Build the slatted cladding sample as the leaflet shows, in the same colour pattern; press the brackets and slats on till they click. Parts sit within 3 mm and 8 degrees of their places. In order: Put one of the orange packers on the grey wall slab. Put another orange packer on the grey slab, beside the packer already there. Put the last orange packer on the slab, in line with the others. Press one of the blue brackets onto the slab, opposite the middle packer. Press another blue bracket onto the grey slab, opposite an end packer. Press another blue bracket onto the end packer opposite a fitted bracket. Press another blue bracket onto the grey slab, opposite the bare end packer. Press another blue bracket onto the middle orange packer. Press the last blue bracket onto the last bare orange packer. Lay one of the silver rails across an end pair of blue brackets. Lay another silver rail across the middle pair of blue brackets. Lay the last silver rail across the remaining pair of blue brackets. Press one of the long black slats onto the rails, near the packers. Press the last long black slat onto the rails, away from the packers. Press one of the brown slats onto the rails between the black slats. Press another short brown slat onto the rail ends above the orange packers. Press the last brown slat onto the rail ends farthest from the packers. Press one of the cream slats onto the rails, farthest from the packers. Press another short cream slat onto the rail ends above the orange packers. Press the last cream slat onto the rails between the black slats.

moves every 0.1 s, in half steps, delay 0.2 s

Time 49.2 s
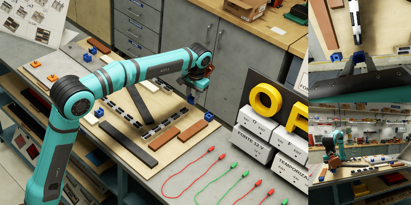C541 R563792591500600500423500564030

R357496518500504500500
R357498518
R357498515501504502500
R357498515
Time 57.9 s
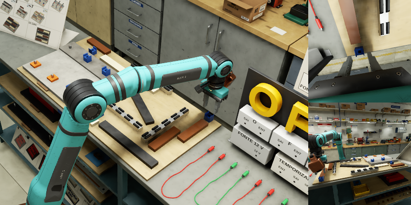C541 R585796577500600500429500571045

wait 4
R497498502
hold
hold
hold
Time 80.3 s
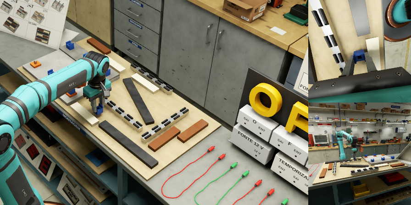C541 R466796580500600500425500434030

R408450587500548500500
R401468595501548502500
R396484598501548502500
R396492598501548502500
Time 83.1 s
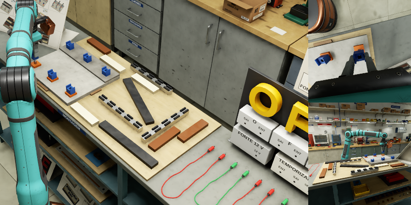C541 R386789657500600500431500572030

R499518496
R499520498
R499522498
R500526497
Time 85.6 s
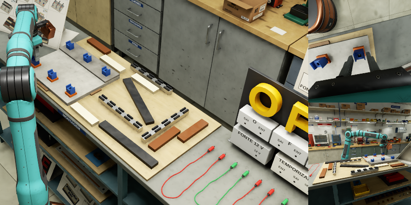C541 R386792657500600500430500571039

R590458429500458500500
R606476418500456500500
R612490413500456500500
R614494412500456500500
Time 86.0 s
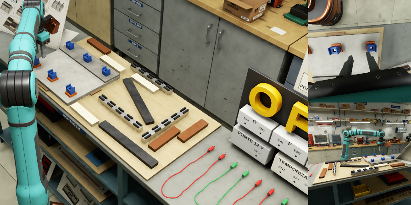C541 R399784647500600500416500555039

R613496410500456500500
R613496410500454500500
R613496410502454499500
R614496412500456497500
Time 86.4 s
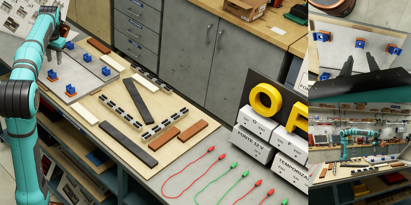C541 R418784633499600500405499531039

R614498412500456497500
R614498412499456498500
R614498412499456498500
R614496412499456498500
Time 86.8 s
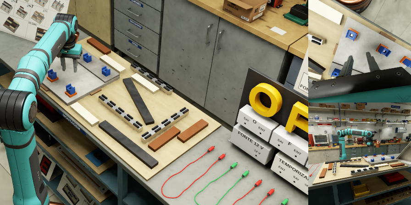C541 R437784619500600500400500506039

R615496411499456498500
R615496411499454498500
R615498411499454498500
R614498412499456498500
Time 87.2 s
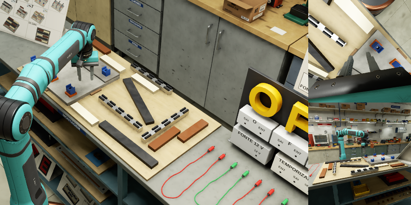C541 R457784604500600500402500480039

R614498412499456498500
R609498415499456498500
R601498421499456498500
R586502435499456498500
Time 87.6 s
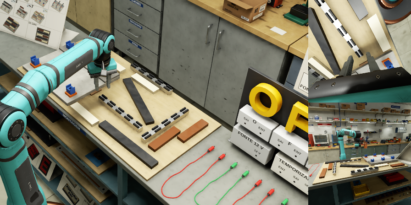C541 R476784590500600500411500455039

R568506448499456498500
R546506464499464498500
R525504479499476498500
hold
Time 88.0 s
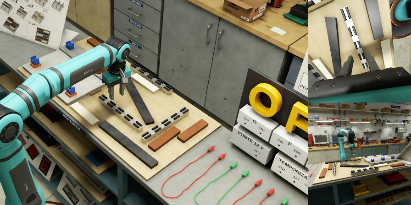C541 R488785580500600500425500434039

hold
hold
hold
R499516498
R499536498503502500500
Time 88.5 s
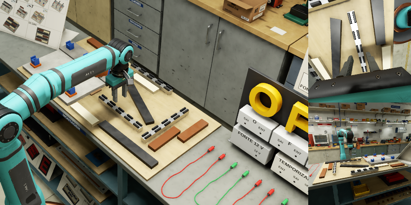C541 R489785579500600499428500431039

R499562498
R499574498
R499580498500500500500
R499576498
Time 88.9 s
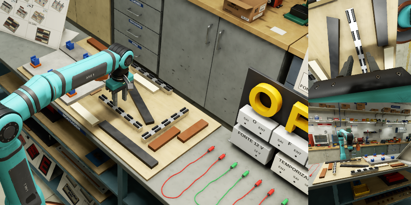C541 R490794579500600500427500431039

R499562498
R499546498
R499526498
hold
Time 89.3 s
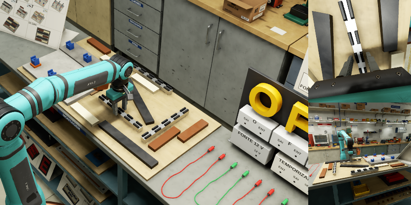C541 R490805579500600500427500431039

hold
R499498498500500500461
hold
hold
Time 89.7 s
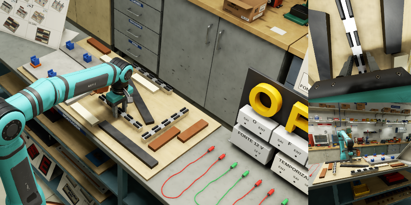C541 R489807579500600500427500431033

hold
R497494500
R497476502500494500500
R494452505500486500500
R481424519500474500500
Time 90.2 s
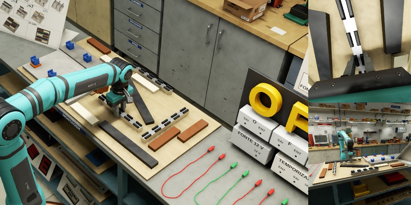C541 R489807579500600500428500431023

R466410535500464500500
R447412559500458500500
R428424578500458500500
R414446593500458500500
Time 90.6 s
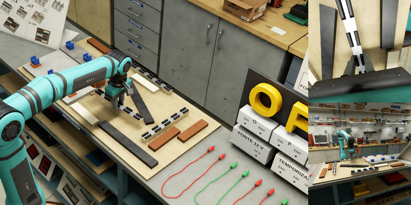C541 R486795583500600500439500421023

R406464601500458500500
R404482605501456502500
R403492608501456502500
R403496608501456502500
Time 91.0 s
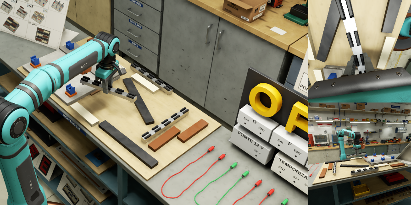C541 R472786598501600499460500408023

R400498608501456502500
R400498608501456502500
R400500608501456502500
R402498606501456502500
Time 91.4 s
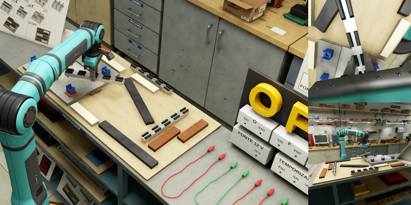C541 R456786617501600499485500401023

R402498606501458502500
R402498606501458502500
R402500606501456502500
R402500606501456502500
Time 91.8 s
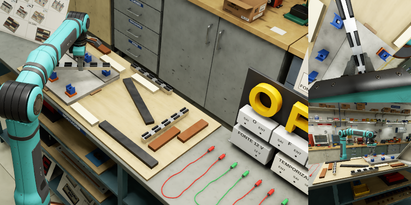C541 R440786635500600500510499400023

R402500606500456500500
R402498606500456500500
R404500605500456500500
R410500598501456502500
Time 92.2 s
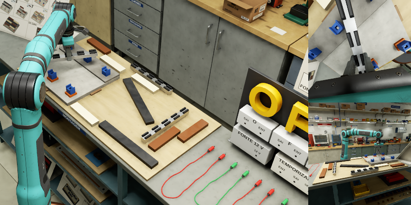C541 R424786653500600499534499406023

R421502588501458502500
R435504570501458502500
R450506554501460502500
R471504531503470500500
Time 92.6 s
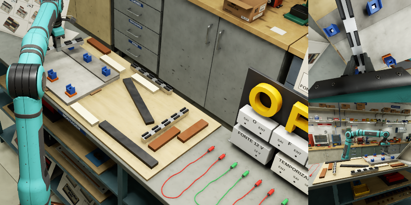C541 R409787669500600499557499418023

hold
R496496501
hold
hold
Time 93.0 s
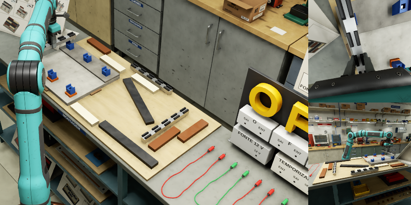C541 R404788675500600500569500428023

hold
hold
hold
R502494496
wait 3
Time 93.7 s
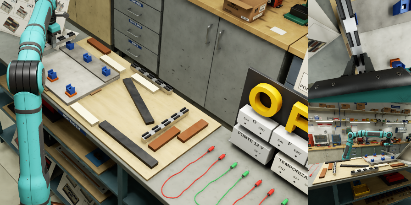C541 R404788675500600500569500428023

hold
R498504497
R498512497
R498520497
R500520497
R500522497
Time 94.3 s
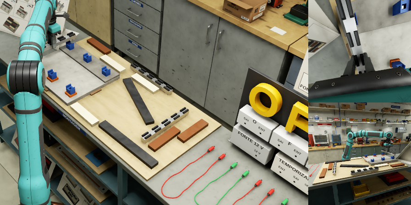C541 R404789675500600500569500428023

R500524497
R500522497
R500520497
hold
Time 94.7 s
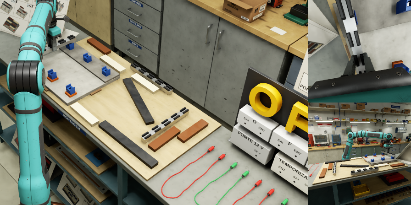C541 R404794675500600500569500428023

hold
hold
hold
R498498497500500500510
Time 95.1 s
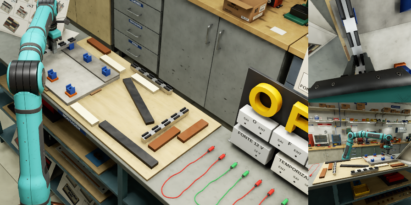C541 R404796675500600500569500428023

R498498497500500500509
hold
R500498497
R500486497
R500466497
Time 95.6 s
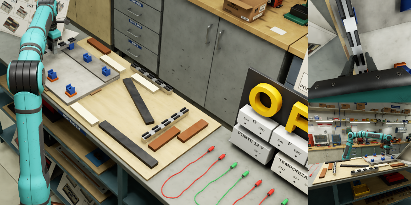C541 R404796675500600500569500428032

R502438496500502500500
R506412495500504500500
R527406490500512500500
R562416480500524500500
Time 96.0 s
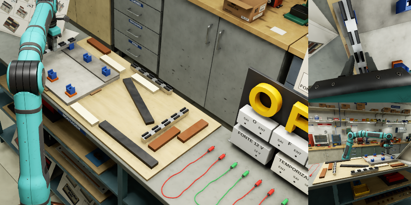C541 R404788675500600500569500427032

R596442469500536500505
R620466461500542500500
R629484460500544500500
R631494459499544498500
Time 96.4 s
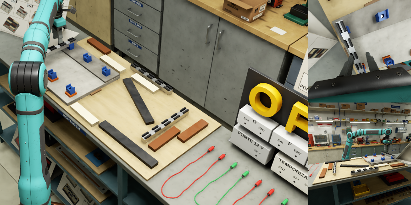C541 R417777671500600500555500417037

R631494459500546497500
R631496459500546497500
R631498459502544499500
R631496459500544500500
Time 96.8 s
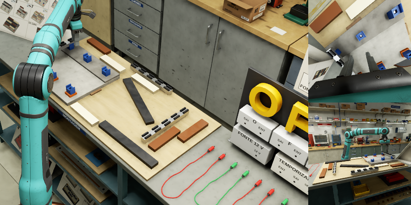C541 R439777664500600500532500405037

R632496458500544500500
R631496459499544498500
R631498459499544498500
R631498459499544498500
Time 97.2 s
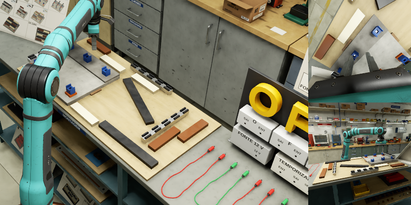C541 R461777658499600500507500400037

R632496458502544499500
R632496458502544499500
R631496459500544497500
R631496459499544498500
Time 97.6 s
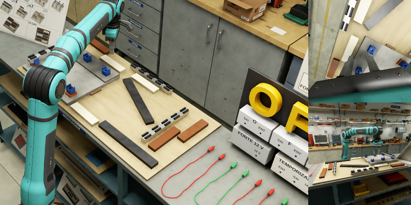C541 R483777652499600500481500402037

R629498460499544498500
R631502459500544500500
R623512462502544499500
R610522467500544497500
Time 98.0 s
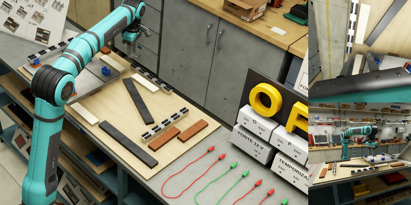C541 R505777645499600500457500410037

R584534473500544497500
R553542481499544498500
R528538487500538500500
hold
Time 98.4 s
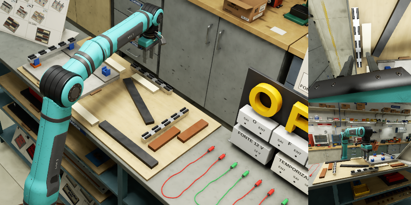C541 R521782641500600500435500424037

hold
hold
hold
R499522498
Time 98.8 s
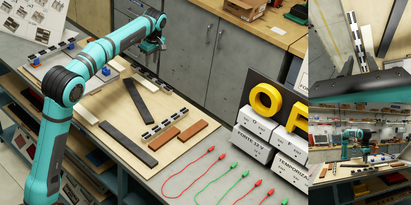C541 R523785640500600500428500431037

R499548498
R500576497
R500586497
R500578497
R499562498
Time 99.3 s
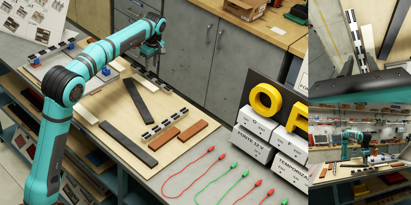C541 R523794640500600500428500431037

R498536497
hold
R499504496
R500498497500500500463
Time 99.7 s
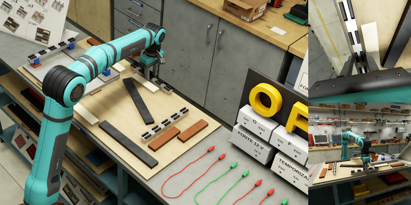C541 R522804640500600500428500431037

hold
hold
hold
R500494497
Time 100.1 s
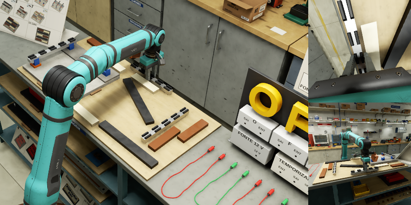C541 R522804640500600500428500431024

R500476497
R499454498500502500500
R489428498500510500500
R476414501500520500500
R452416503502530499500
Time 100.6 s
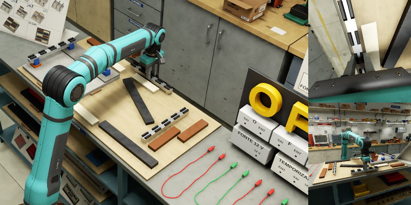C541 R522800640500600500427500431023

R431426504502538499500
R412446505500544500500
R402462508500546500500
R396474507500546500500
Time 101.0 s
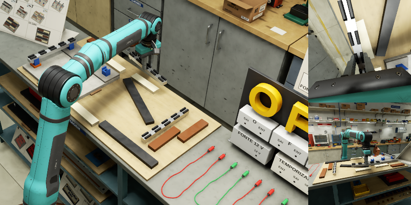C541 R514788641500600500416500445023

R393482509501546502500
R392488508501546502500
R392492508501546502500
R392496508500546500500
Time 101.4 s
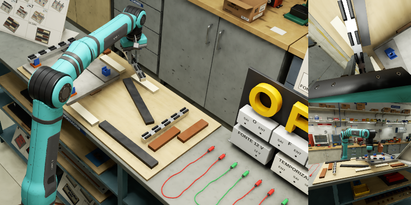C541 R497784643501600500405501470023

R392494508500544500500
R392496508501544502500
R394498508501546502500
R393496506501546502500
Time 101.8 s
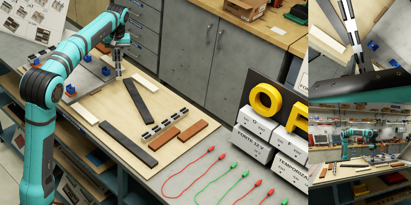C541 R479783645501600499400501496023

R392496508500546500500
R392496508500546500500
R393498509500546500500
R393498509501546502500
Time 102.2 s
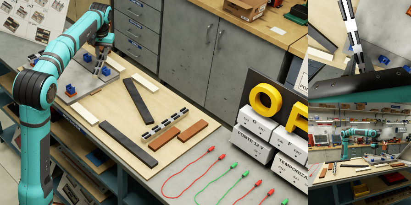C541 R461783646501600500403501523023

R393498509501546502500
R394498508501546502500
R400500506500546500500
R416502504500546500500
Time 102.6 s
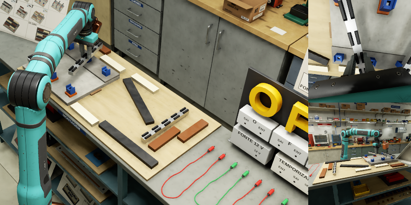C541 R443784648500600500412500548023

R435504503500542500500
R461502501501530502500
hold
hold
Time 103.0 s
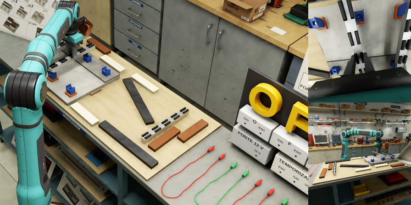C541 R430785649501600500428501569023

hold
hold
R500506497
R499514496
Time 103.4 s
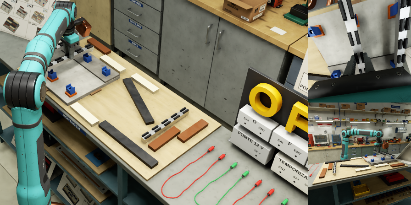C541 R428785649500600500431500572023

R499522496
R499522496
R500522497
R500522497
